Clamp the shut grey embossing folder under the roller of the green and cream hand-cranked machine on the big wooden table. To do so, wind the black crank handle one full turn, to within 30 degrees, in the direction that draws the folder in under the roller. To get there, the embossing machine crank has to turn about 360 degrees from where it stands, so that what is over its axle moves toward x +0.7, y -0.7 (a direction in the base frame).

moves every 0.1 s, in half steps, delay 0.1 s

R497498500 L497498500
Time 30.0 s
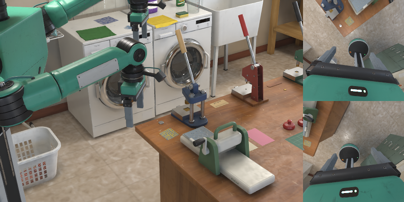C528 R481668541501600500475500403110e402626491 L482652659500600500475500403110e451609747

R504510515498494494500
R514526537495484486500
R524540557492478481500
R532546567493474478500
R534550570493472475500
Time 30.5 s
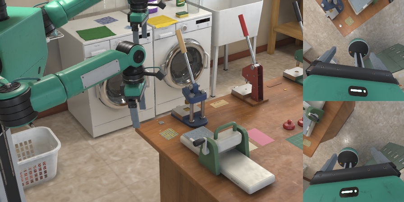C528 R486676551513599496490497401110e407629494 L482652659499600500475500403110e452609747

R535552571492470473500
R534550570492472473500
R536550569493472475500
R538552569493470475500
R540552565492470473460
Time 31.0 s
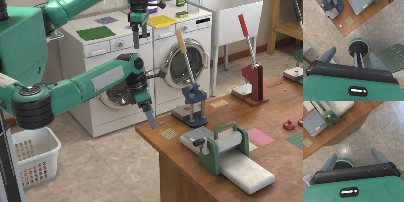C528 R497691570537593495515489402110e416636502 L482652659499600500475500403110e452609747

R542552561492472473500
R543552558492472473500
R543552552492472473500
R545552548492470473500
R550550542493470475500
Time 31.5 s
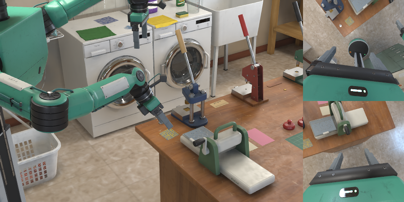C528 R509705585558582501537475411070e423645511 L482652660499600500475500403110e452609747

R551550536493472475500
R552546528492472473500
R549544520493474475500
R534530511496482482500
R514512502498492491500
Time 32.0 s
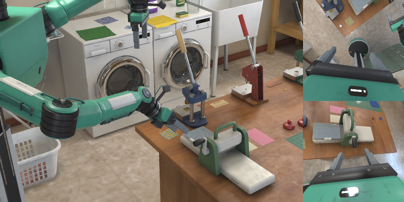C528 R522717593572569511550460423070e426655517 L483652660499600500475500403110e452609747

hold
hold
hold
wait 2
R498496497
hold
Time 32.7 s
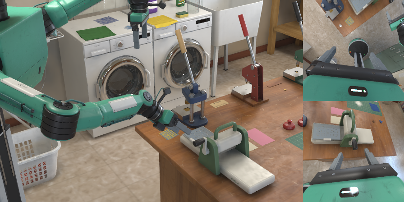C528 R523717592572568511550459424070e426655517 L482652660499600500475500403110e452609747

hold
hold
R518512504500500500480
R539528508
R549538508
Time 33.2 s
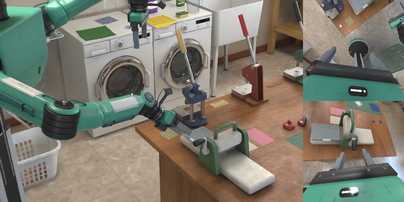C528 R527720593572568511550459424050e428656520 L482652659499600500475500403110e452609747

R549538508
R541534506
R532528505502502499488
R521520501
R511514501
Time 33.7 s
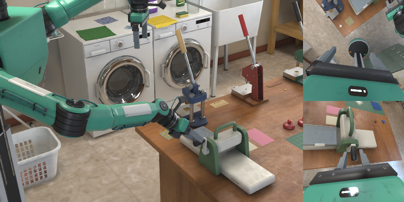C528 R538729595572568511550460423038e432661530 L482652660499600500475500403110e452609747

R504506499
hold
hold
R496496498500500500483
hold
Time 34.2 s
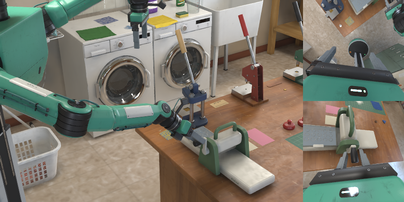C528 R539730595573568511550460423028e432662531 L482652660499600500475500403110e451609747

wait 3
R496498501500500500497
hold
R496498501500500500497
R496498501500500500497
R497498500500500500497
R503502490500500500497
R511508481500500500497
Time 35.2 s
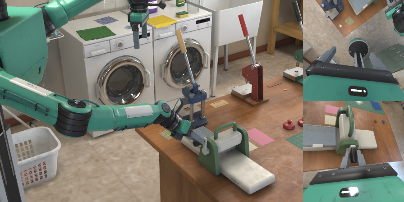C528 R539730595573568511549459423023e432662532 L482652660499600500475500403110e451609747

R520516467
R525524460500500500506
R525534460e505502516
R521542466e510498525
R515550473
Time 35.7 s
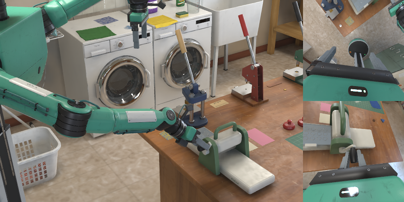C528 R545735586573567511549459423024e433662534 L482652659499600500475500403110e452609747

R510556480
R503560490e507526538
R496560498e510522543
R491556507
R485552514
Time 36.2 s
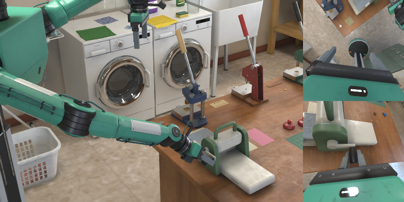C528 R548750582573567511549460423024e434668541 L483652659499600500475500403110e452609747

R480548523
R475542530
R471530535
R470518536
R470510539
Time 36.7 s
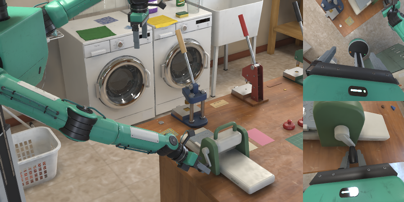C528 R544761588573568511550460423024e432676545 L483652660499600500475500403110e451609747

R466498541
R466486541
R468476537
R471464535
R475454530
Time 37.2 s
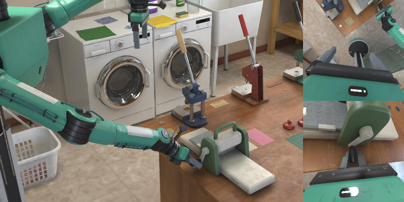C528 R537760599572568511549460423024e432676543 L483652660499600500475500403110e451609747

R480446523
R485440517
R491438507 L496498498
R497438500 L496498498
R503438490
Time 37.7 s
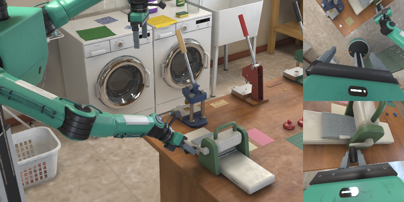C528 R532747605572568511550460423024e433668539 L482652660499600500475500403110e452609747

R508440484
R513446475
R517454469
R522464463
R525474460
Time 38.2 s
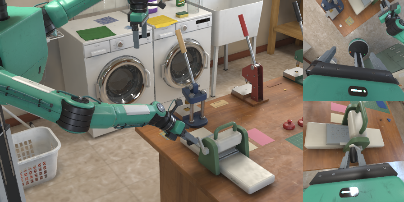C528 R535733601572568511550460423023e434659534 L482652660499600500475500403110e452609747

R522484463
R517490469
R510496480
hold
hold
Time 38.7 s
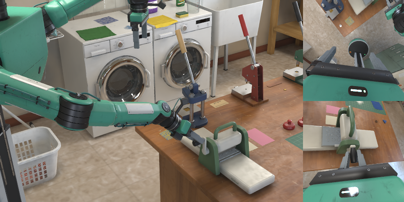C528 R539730595572568512550460423024e434657533 L482652660499600500475500403110e452609747

R497498500500500500500
hold
hold
hold
R496498498500500500526 L496498498
hold
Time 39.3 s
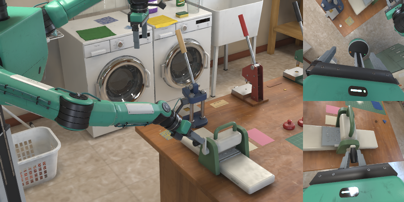C528 R539730595572568512550460423023e434657533 L482652660499600500475500403110e452609747

hold
hold
hold
R491490495499500498500
R481480492499500498520
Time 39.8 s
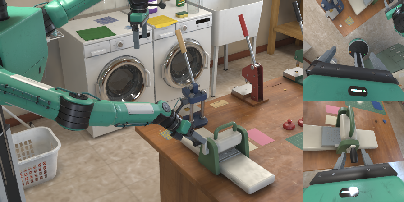C528 R538730595572568511550460423049e433657532 L482652660499600500475500403110e452609747

R463464488
R446450489500500500540
R433438486500500500540
R429432487
R436440489
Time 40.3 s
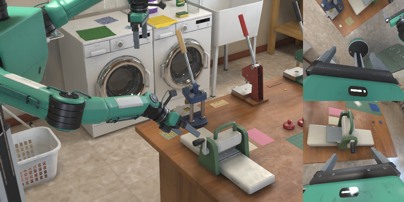C528 R525717592573568511549459423109e428648519 L482652660499600500475500403110e452609747

R448452492 L497498500
R469472496
R488490497
hold
hold
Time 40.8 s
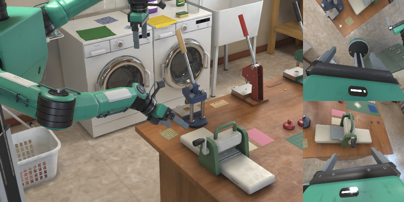C528 R518710591573568511550460423109e425644514 L482652660499600500475500403110e452609747

hold
hold
hold
hold
hold
hold
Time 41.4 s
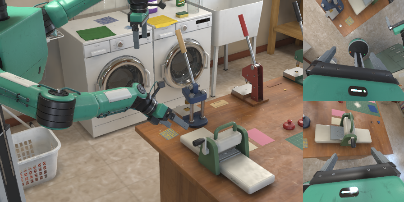C528 R518710591573568511550459423109e425644514 L482652660499600500475500403110e452609747

hold
hold
hold
hold
hold
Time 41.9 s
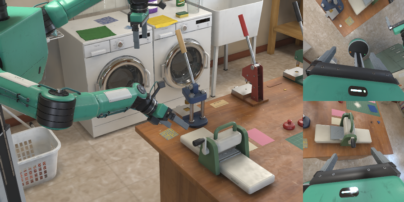C528 R518710591573568511550460423109e425644514 L482652660499600500475500403110e452609747

done
